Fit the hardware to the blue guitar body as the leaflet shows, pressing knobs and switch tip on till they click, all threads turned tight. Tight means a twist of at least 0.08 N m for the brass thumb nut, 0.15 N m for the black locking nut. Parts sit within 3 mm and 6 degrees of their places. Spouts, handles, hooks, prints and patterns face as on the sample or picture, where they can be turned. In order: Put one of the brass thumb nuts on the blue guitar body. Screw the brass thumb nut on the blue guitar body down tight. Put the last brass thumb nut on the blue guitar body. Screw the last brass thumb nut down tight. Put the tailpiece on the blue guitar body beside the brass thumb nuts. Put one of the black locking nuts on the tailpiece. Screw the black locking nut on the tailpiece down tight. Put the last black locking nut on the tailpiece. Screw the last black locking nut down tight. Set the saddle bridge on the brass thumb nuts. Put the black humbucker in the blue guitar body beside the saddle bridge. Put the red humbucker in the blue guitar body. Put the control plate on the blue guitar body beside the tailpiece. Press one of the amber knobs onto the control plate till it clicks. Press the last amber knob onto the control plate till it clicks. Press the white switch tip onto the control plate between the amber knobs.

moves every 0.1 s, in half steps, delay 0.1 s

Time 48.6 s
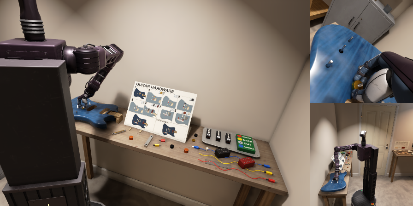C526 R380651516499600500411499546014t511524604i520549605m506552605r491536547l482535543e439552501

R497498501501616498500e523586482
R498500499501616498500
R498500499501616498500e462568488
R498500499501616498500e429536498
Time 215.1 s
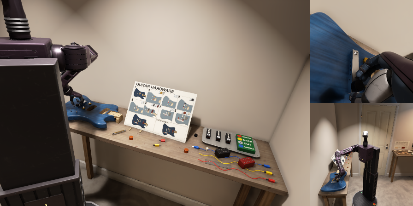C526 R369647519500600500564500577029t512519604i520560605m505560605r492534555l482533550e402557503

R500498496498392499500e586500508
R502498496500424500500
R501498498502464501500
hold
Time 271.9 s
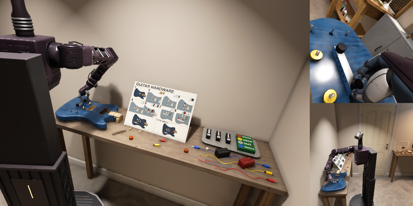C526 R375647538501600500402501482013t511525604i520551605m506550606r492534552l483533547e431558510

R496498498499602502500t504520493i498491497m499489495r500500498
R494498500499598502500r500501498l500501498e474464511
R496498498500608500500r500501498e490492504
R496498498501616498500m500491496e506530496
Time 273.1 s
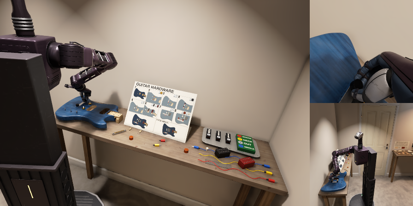C526 R376647538500600500529500596012t511525604i520551605m505550606r492534548l482534544e424566511

R496498498500568500500t505520493m500490495e425472518
R496498498500568500500i498491497e422468515
R496498498500568500500r500501499e426468510
R494498498500568500500t506520493m498489495e430474505
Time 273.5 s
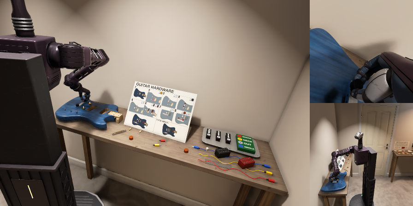C526 R376647538500600500564500577012t511525604i520550605m506550606r492535547l482535543e414562513

R496498498500566500500e441482501
R496498498500556500500t505512497i499495498m499493497e455490498
R496498498500534500500t502502500i500499500m501499500
Rt502498500i500502500m501501500
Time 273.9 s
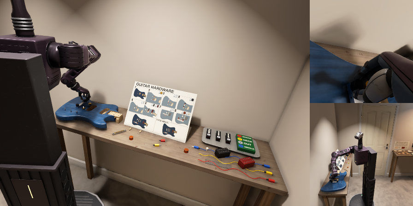C526 R376647538500600501592499540013t508525604i520550605m505551606r492536547l482535543e401558514

Rt502496500i500504500m501503499
Rt503492500i500508500m501509499r500499501l500500501
Rt503492500i500509500m500510499r500499503
Rt503496500i500506500m499507499r500499506l500498504
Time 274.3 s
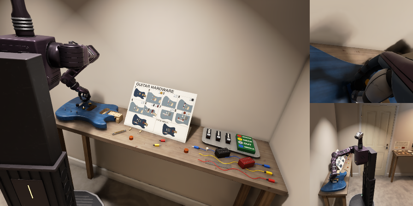C526 R375647538500600500593500538021t510521604i520555605m507555606r492536547l482535543e401558514

Rt502500500i500502500m499501500r500499505l501497504
Rl501498504
Rm499498500r500500502l500500503
hold
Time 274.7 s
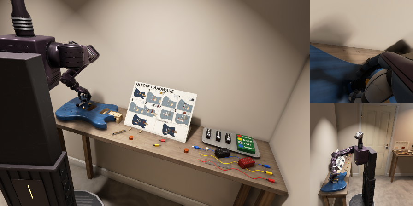C526 R375647538500600500592500538031t512518604i520560605m506561606r492534553l482533547e401558514

Rr500500502l500500502
hold
R499498497500498500500
R499498497500468500500r500500501e507482503
R500500500498428499500
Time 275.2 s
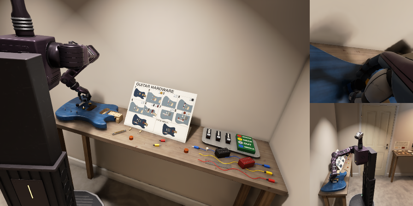C526 R375647538500600500590500544030t512518604i520560605m505560605r492534555l482533550e401558514

R501500498498398499500e561488504
R499500497497392501500e594514499
R500498496499422502500e585522495
R501498498502462501500
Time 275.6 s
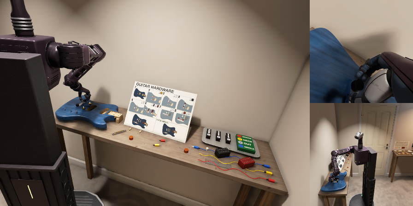C526 R375647538500600499550501587030t512518604i520560605m505560605r492534555l482533550e411556514

hold
Rt500503500i500497500m500497500
Rt500505500i500495500m500495500
Ri500495500m500495500
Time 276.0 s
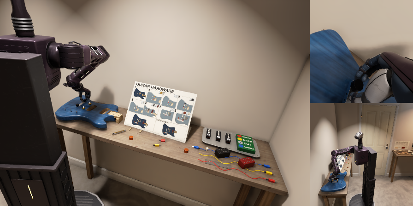C526 R375647538500600500542500591025t512520604i520558605m505558605r492534555l482533550e416558514

Rt500504500i500495500m500495500
Rt500504500i500495500m500495500
Rt500504500i500495500m500495500
Rt500499500i500495500m500495500
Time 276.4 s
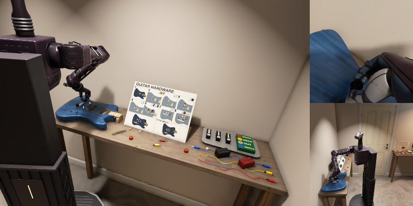C526 R376647538500600500542500591016t512524605i520552606m505552606r492534555l482533550e416558514

Rt501505499i500497499m500497499
Rt501513496i499495498m500495497r500500498l500500498
Rt502521493i498492496m500492495l501500498
R497498497500502500500r500500497
R496498498500518500500i499491497m500491496l501501498
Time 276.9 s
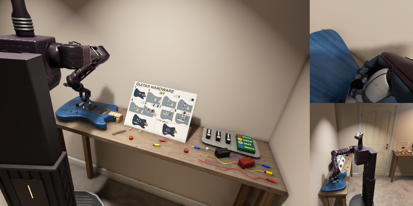C526 R376647538500600500542500591013t513525604i520551605m505551605r492534554l482533548e416558514

R496498498500536500500r500500498
R498498499500550500500r500500498l500500498e477516499
R498498499500556500500r500500498l500500498e462502501
R499498497500556500500e455490503
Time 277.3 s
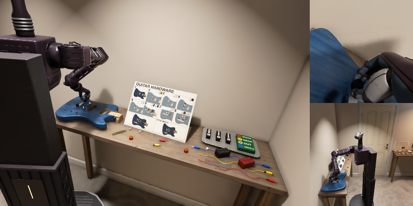C526 R376647538500600500560501580013t511526604i521550605m506551605r492534552l483533546e414561514

R499498497500556500500t506514496i498495499m499492497r500500498l500500498e449486502
R499498497501554498500r499500498e450488500
R499496497501554498500t508512497i498495498e460492498
R498496499500538500500t503505499i500497499m500497499r500501500e472496499
